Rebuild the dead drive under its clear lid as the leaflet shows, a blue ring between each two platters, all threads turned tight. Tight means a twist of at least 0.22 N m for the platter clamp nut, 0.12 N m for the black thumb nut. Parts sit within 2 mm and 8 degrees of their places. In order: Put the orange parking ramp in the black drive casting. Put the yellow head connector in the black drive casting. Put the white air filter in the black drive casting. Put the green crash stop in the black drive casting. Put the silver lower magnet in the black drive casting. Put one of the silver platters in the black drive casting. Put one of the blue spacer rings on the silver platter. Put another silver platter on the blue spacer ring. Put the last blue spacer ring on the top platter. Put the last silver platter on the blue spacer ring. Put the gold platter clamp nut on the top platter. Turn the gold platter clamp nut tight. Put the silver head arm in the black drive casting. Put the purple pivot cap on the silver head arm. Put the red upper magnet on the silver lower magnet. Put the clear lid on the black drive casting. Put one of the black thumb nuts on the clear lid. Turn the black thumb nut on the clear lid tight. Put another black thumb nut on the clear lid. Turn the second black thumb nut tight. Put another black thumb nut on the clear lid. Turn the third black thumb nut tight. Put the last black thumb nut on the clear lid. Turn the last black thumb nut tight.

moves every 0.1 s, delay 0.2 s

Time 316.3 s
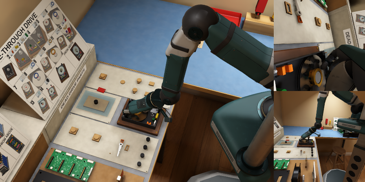C552 R496781442495590543401500488023t516520607i517572608m506544574e539645421

Ri500495500
Rt500499499i500498499
R501500500500500500500t500500499i501497498m500500499
Rt500504499i501494498m500500497
R501500501496505500500t500505499i501493498
R501500501488513499500m500500497
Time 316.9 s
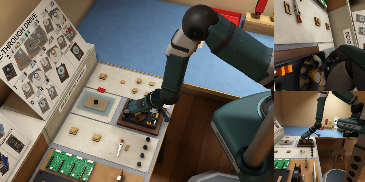C552 R495781442495590543401500488019t516522606i517568608m506544573e539645421

R500500502483519500500t501505498i501492497m500500498
R500501502481523501500t501506498i501491497m500500498
R501501502485519502500t502506498m500500498
R501501501492511501500t503507497i501490497
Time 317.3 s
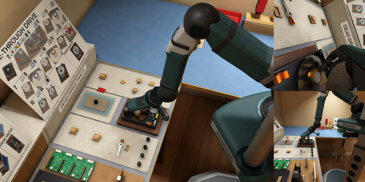C552 R496781442501596528400499507018t515523607i517568608m506544570e541643422

hold
Rt504508496i502489496m500500499
hold
R501501501496505501500t504510496i502488496m500500498
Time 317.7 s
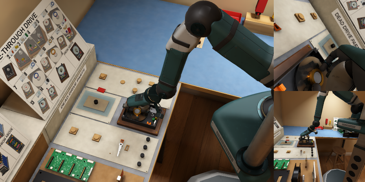C552 R496781442503599517402500521018t514523607i517568608m506544568e541643422

R502501502489516503500
R502502502484524505500
R503502503483526507500t504512495i502486494
R503502503484526509500
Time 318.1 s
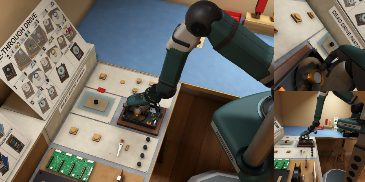C552 R496781441502600507406499534018t515523607i518569608m506544566e541643423

R504503503485525510500t504513495m500501499
R504503503488520508500
Rt505514494i502484493m500501498
R503503502498504501500
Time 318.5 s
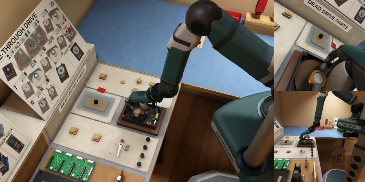C552 R495781441488598487423499564018t514523607i518569608m506544566e542644425

Rt506515494
hold
Rt503508497i501491497
Rt499500500i500499500
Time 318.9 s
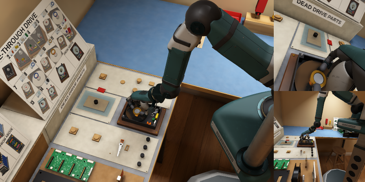C552 R495781441485598485426499568019t514523607i517569608m506545564e542644425

Rt500498500i500502500
Rt499495501i500504500
Rt498494501i499507500m500499503
Rt501497499m500499505
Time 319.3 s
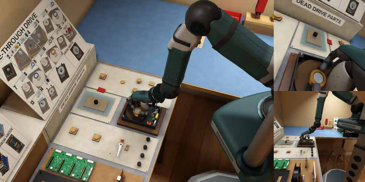C552 R496782441485598484427500568020t514522607i517570608m506545564e542645425

Rt502499499m500500506
Rt503500499i499500500m500500506
R500496501i500499500m500499505
R500489500
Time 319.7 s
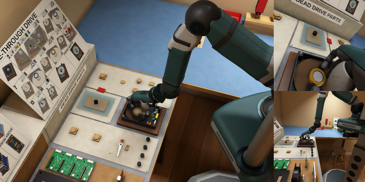C552 R496782441485598484427500568027t515518607i516576608m506544569e542645425

R500488500m500500502
R501493500
hold
R500500500
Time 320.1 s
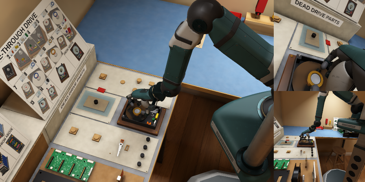C552 R496778441485598484427500568026t516518606i516575608m506543574e543641425

hold
R498498496500499500500t501505500i501495500
R496495490501496499500
R491495480502492498500i500495500
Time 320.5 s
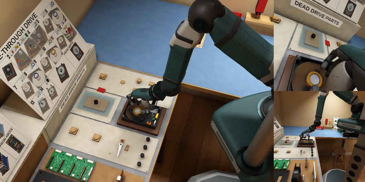C552 R496778441485598484427500568026t516518606i516575608m506544574e543641424

R485498468503487498500i500495500
R480502458504483498500
R479507453505481497500t500502500
R479511452505481497500t500503500
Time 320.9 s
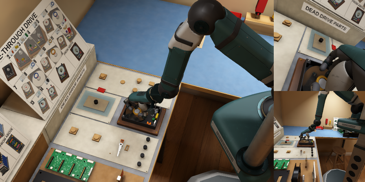C552 R492777432490598486418500557018t517523606i517568608m506544574e541640417

R480513454504482498500t500504500
R483512460504485499500t500501499i501497499
R487512469503489499500t500504498i501494497m500500498
R492509480501493499500t500500499i500498499m499500500
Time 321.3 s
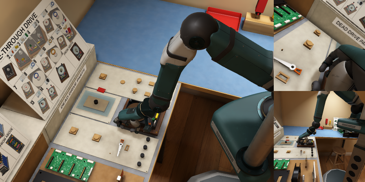C552 R484782414496600491406500534013t517527606i517566608m506544574e535645406

Rt500500501i499502501m500500501
hold
R500499499500500501500
Ri500501500
